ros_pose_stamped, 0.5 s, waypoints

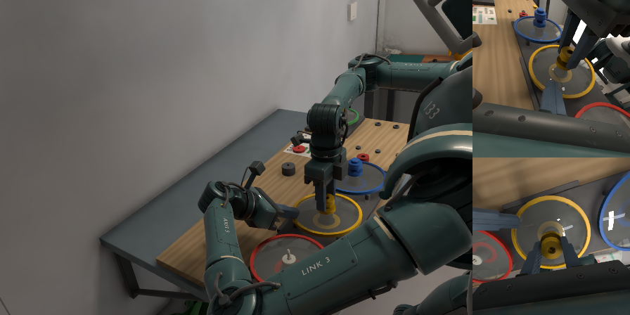R 327 -6 940, 1 -1 -100, -6 -100 1, 35. L 385 49 922, -42 -74 -52, -87 50 -1, 0. Base. Camera 17 674 1478, 56 -68 -48, -81 -58 -12
right_pose: {position: {x: 0.3272, y: -0.0057, z: 0.9396}, orientation: {x: 1.000, y: -0.028, z: 0.003, w: 0.006}}
right_gripper: {position: 0.0351}
left_pose: {position: {x: 0.3854, y: 0.0490, z: 0.9219}, orientation: {x: 0.434, y: -0.756, z: 0.248, w: 0.422}}
left_gripper: {position: 0.0000}
base: {forward: 0.0000, left: 0.0000, turn_left: 0.000}

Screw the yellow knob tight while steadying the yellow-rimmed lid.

right_pose: {position: {x: 0.3284, y: -0.0051, z: 0.9386}, orientation: {x: 0.828, y: -0.561, z: 0.005, w: 0.001}}
right_gripper: {position: 0.0000}
left_pose: {position: {x: 0.3839, y: 0.0505, z: 0.9081}, orientation: {x: 0.440, y: -0.760, z: 0.236, w: 0.415}}
base: {forward: -0.0001, left: 0.0000, turn_left: 0.000}
